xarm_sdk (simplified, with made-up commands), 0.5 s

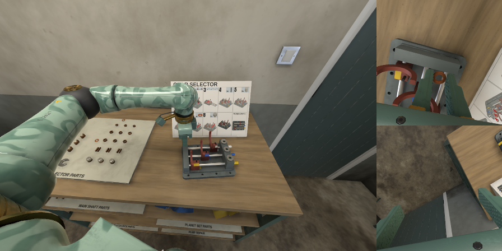R 516 -368 481, 0 0 -100, 0 100 0, 110. L 462 174 122, 0 1 -100, 89 46 0, 18. Base. Camera 137 31 524, 70 27 -66, 36 -93 0
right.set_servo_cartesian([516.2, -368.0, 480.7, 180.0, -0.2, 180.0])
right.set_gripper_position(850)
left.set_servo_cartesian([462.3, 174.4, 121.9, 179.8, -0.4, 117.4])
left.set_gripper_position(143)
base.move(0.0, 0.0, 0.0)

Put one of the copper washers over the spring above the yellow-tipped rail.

right.set_servo_cartesian([516.1, -368.2, 480.6, 179.9, -0.2, 180.0])
left.set_servo_cartesian([473.1, 49.0, 121.7, 179.9, 0.1, 115.8])
left.set_gripper_position(0)
base.move(0.0, -0.1, 0.0)
